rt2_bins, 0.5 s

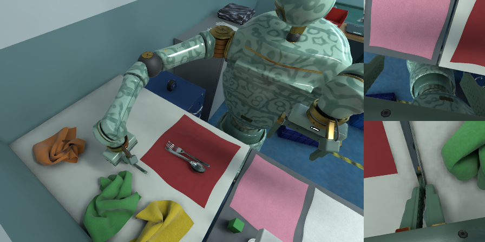R 661 -303 796, -1 0 -100, 100 5 -1, 7. L 394 143 1002, 0 0 -100, -2 -100 0, 110. Base. Camera 773 7 1405, -51 -32 -79, -57 82 4

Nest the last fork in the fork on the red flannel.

0 92 165 163 128 128 128 242 128 128 128 128 128 128 0 128 128 128
